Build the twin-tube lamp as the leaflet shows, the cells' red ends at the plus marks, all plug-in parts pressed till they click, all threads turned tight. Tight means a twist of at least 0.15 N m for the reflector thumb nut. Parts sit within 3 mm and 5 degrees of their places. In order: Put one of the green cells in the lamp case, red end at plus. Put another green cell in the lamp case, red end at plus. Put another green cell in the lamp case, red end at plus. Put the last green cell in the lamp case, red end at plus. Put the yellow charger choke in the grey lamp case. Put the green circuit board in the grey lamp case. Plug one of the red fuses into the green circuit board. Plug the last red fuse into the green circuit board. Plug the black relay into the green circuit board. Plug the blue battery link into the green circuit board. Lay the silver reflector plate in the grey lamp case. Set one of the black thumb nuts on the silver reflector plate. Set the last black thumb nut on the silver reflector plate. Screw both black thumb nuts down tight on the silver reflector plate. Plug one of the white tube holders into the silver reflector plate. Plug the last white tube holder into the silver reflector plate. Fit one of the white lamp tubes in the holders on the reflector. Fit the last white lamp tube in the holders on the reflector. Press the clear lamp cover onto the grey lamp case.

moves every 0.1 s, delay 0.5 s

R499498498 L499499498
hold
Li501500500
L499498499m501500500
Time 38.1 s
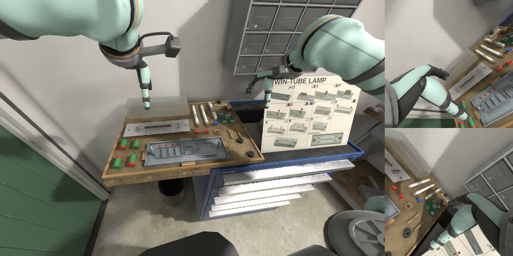C544 R559553343500600500476500597081t513490603i520589604m505590605e622534280 L474540320500600500524500403081t513510603i520411604m505410605e411502266 E486538

Li502500500m502500500
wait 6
Ri501500500
Rm501500500
Ri502500500m502500500
hold
hold
hold
hold
hold
R499499499 L499499498
hold
Re500498500 L499500499e500498501
Re501495499 Le500496502
R500499498e501493499 Le499495502
Re501494499 Le499495502
R499500499e501493499 Le499494502
Re501491499 Le499493502
Re501490498 Le499492502
Re501490498 Le500492502
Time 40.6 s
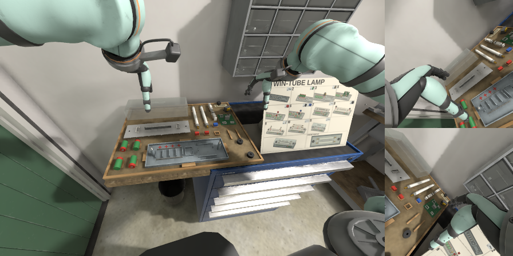C543 R559556345500600500476500597081t513490603i520589604m505590605e622535281 L474543322500600500524500403081t513510603i520411604m505410605e411503268 E486538

Re501491498 Le500492502
R499499498e501492499 Le500492502
Re501491499 Le500492502
Re501492499 Le500493503
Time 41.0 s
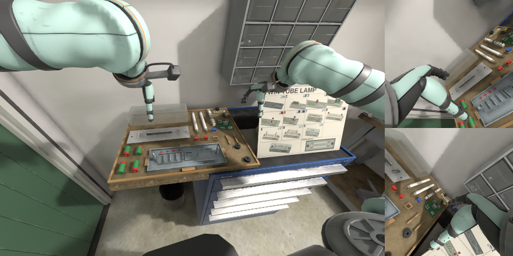C542 R558564348500600500476500597081t513490603i520589604m505590605e622538283 L473551325500600500524500403081t513510603i520411604m505410605e410507271 E486538

Re501492499 Le499492503
Re501490499 Le500491503
Re500490499 Le500491503
Re500491499 Le500492503
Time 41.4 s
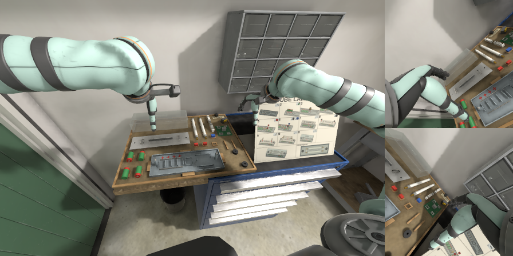C541 R557572350500600500476500597081t513490603i520589604m505590605e622542284 L472559327500600500524500403081t513510603i520411604m505410605e409512274 E486538

R499498498e500491499 L499498498e500492503
R499498498e500492499 Le500493503
Re500492499 Le500493503
Re500493500 Le500494503
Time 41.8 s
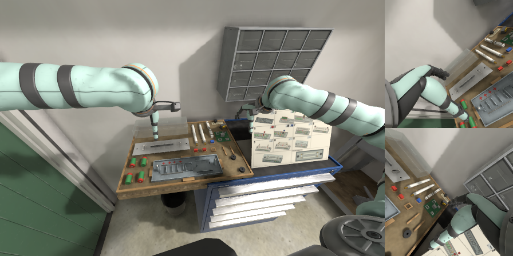C539 R556582353500600500476500597081t513490603i520589604m505590605e622547286 L472569330500600500524500403081t513510603i520411604m505410605e408517278 E486538

Re499495500 Le500495503
hold
R499497499e500498500 Le500499501
L499498498
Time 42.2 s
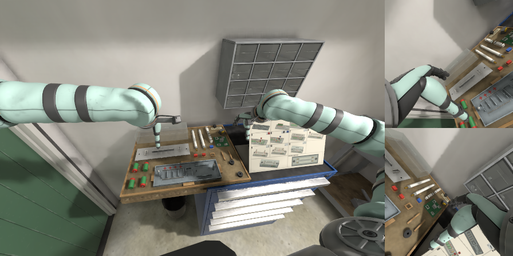C539 R556591354500600500476500597081t513490603i520589604m505590605e621552287 L471578331500600500524500403081t513510603i520411604m505410605e408522280 E486538

hold
hold
hold
hold
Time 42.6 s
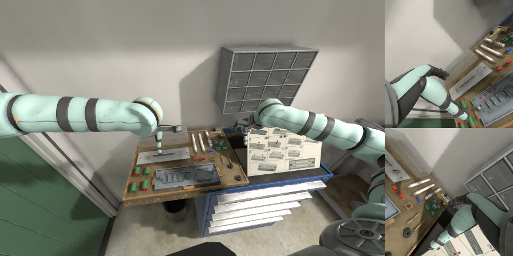C539 R556597355500600500476500597081t513490603i520589604m505590605e621556287 L471584332500600500524500403081t513510603i520411604m505410605e408526282 E486538

B502503498
B509512492
B518524485
B526534478
B530539474
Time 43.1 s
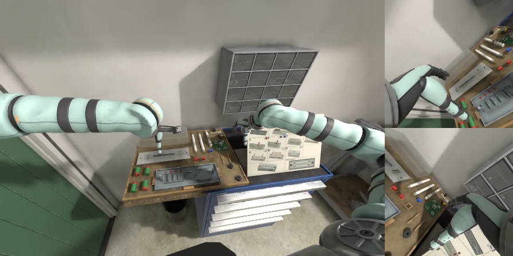C539 R556596355500600500476500597081t513490603i520589604m505590605e621556287 L471583331500600500524500403081t513510603i520411604m505410605e408526281 E486538

R492499503 L491501504 B530539475
B525533479
B517522485
B508510493
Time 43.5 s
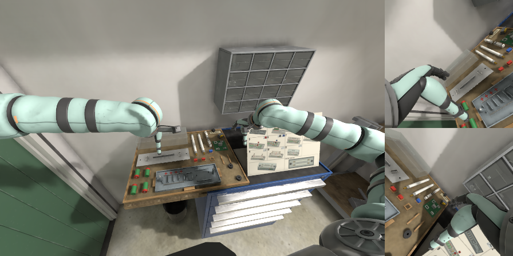C538 R554596355499600500476500597081t513490603i520589604m505590605e615556290 L469583332499600500524500403081t513510603i520411604m505410605e401526285 E486538

hold
hold
hold
hold
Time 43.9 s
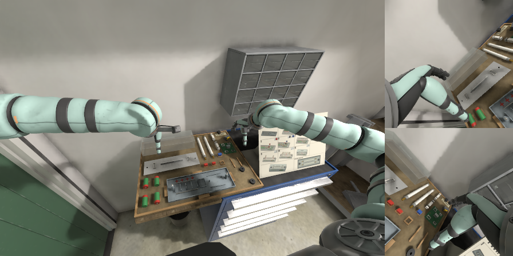C539 R557596354501600499476501597081t513490603i520589604m505590605e625555285 L472584331501600499524499403081t513510603i520411604m505410605e412525281 E486538

hold
hold
hold
hold
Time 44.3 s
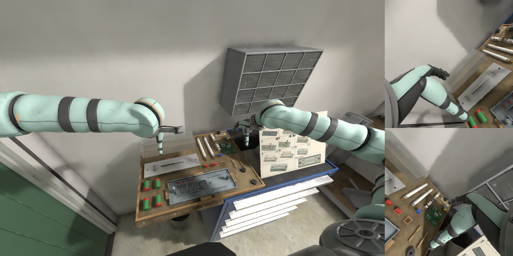C538 R556596354499600500476500597081t513490603i520589604m505590605e619555287 L471583331499600500524500403081t513510603i520411604m505410605e406526282 E486538

R504498496
L502500496500502500500t500498501i500505501m500503500
L497513492500514500500t500492501i500511501m500508500
L494525487500526500500t500488501i500512501m500512500
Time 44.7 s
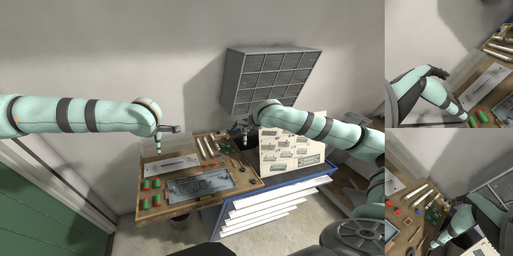C539 R556596355500600500476501597081t513490603i520589604m505590605e622556287 L471584332500600499525499403081t513510603i520411604m505410605e409526281 E486538

L493524486500531499500t500489501i500505500m500511500
R497498499 L495518488500533499500i500503500m500505500
L498515489500534499500t500501500
L500514489501534500500t500488500i500510500m500507499
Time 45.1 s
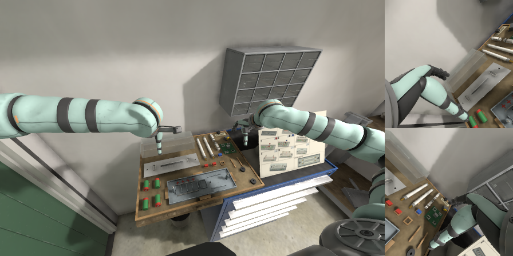C539 R556596355500600500476500597081t513490603i520589604m505590605e620556287 L471584331500600500520500402081t513510604i520414605m505412605e404529281 E486538

L500514490501533500500t500502499i500501500m500501500
L499514491500533499500
L498514491499534499500t500505499
L496514491500534499500t500494500i500504500m500504500
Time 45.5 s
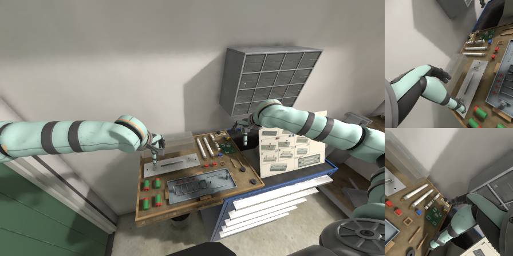C539 R556596355500600500476500597081t513490603i520589604m505590605e622556287 L470595326500600499472499404061t513497606i520423606m505423605e394542275 E486538

L496514491500533499500t501478499i499512499m500512498
L498515490500533500500t500501500i500499500m500499500
L499514490500534500500t500507499i500494500
L499514490500534500500
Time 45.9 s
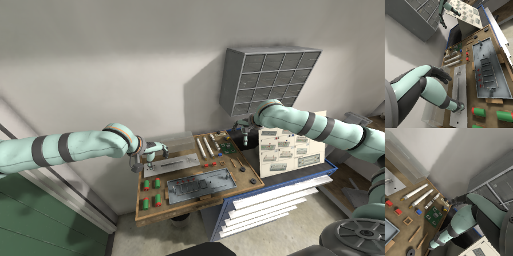C539 R556596355500600500476500597081t513490603i520589604m505590605e621556287 L469601322500600500429500430060t513498605i520426606m505425605e388549271 E486538

L499514491500534500500
L498514491500533500500
L498514490501533500500
L498514490501533501500
